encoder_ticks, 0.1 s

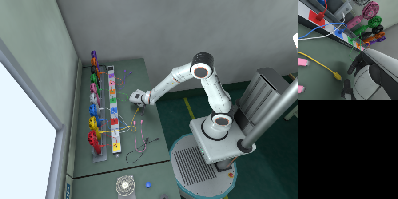R joints 32 25 123 83 -28 -71, 488 -386 25, -20 -29 -94, 72 -69 5, 8, tips 24 45 155, 25 88 157, 9 62 105, -14 57 93, -30 56 84. Torso joints 479. Base. Camera 615 476 1137, -15 -62 -77, -97 25 -1
2417,2329,3443,2997,1730,1235,8,24,45,155,25,88,157,9,62,105,-14,57,93,-30,56,84,479,0,0,2048

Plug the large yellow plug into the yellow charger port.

2407,2333,3441,3010,1727,1224,8,24,46,154,24,88,157,9,62,105,-14,57,93,-30,56,85,479,0,0,2048
